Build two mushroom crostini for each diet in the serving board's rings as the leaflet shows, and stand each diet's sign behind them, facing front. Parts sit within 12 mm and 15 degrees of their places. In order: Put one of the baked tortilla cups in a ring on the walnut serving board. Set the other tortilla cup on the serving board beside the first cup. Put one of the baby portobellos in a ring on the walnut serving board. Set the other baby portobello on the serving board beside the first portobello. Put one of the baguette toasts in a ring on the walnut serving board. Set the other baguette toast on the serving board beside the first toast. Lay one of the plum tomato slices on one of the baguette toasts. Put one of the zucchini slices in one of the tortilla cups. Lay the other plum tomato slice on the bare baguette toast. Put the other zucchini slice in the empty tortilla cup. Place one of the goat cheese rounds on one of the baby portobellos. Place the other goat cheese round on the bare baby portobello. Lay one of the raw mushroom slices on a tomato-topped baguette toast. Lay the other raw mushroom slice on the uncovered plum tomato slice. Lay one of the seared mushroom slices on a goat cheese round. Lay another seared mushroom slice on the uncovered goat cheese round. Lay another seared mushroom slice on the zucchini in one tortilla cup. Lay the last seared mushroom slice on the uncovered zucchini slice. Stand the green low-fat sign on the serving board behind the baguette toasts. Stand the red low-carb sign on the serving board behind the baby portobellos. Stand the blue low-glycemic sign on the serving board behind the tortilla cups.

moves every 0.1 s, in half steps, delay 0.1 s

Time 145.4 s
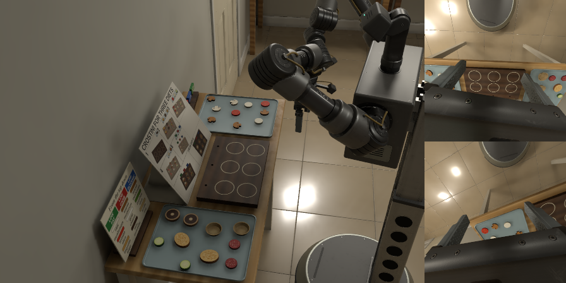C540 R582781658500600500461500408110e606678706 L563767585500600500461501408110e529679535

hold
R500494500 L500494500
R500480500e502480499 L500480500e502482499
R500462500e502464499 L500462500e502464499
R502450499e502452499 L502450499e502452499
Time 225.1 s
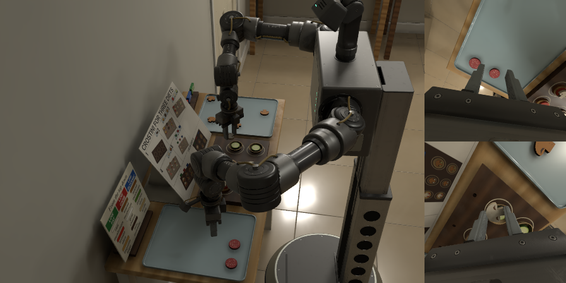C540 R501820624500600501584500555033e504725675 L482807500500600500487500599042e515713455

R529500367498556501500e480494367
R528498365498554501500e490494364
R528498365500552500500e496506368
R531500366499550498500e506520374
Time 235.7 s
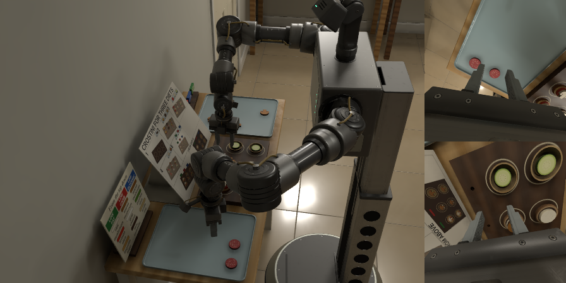C540 R492818623500600500595500469046e504722676 L482807500500600500487500599042e515713455

R470502627500518500500
R472502626500518500500
R472502626500520500500
R472502626500520500500
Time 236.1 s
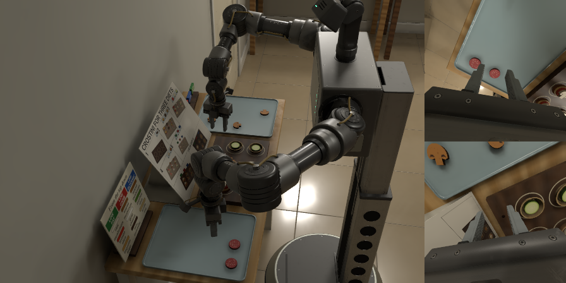C540 R487819649500600500590500456046e512722697 L482807500500600500487500599042e515713455

R471504624500518500500
R471508624502518499500e539498561
R475520606502516499500e530504546
R481536583501514502500e522516529
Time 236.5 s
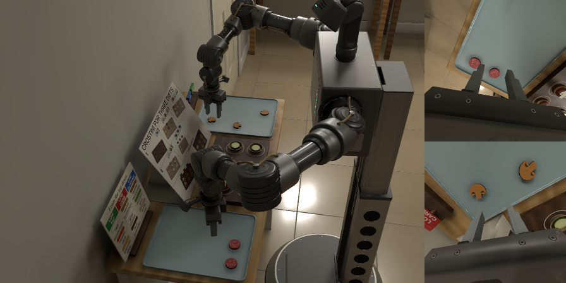C540 R481821673500600500584499445046e520722709 L482807500500600500487500599042e515713455

R489548550501512502500
R493544526
R496528506
R500512500
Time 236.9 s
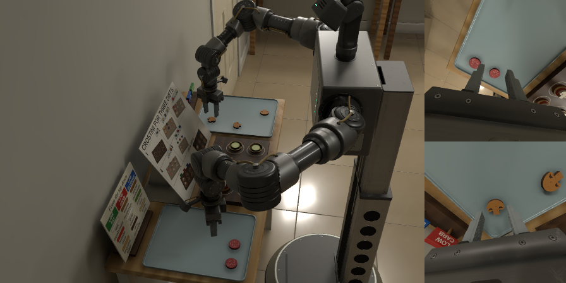C540 R479829681500600500581500441046e522727711 L482807500500600500487500599042e515713455

R501504497500502500500
hold
hold
R500518500
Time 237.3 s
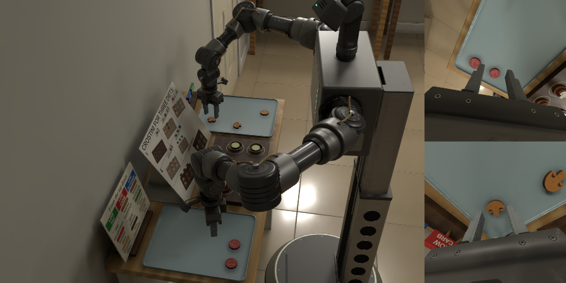C540 R479830680500600500580500440046e521728711 L482807500500600500487500599042e515713455

R499534498
R501536497
R500524500500500500490
hold
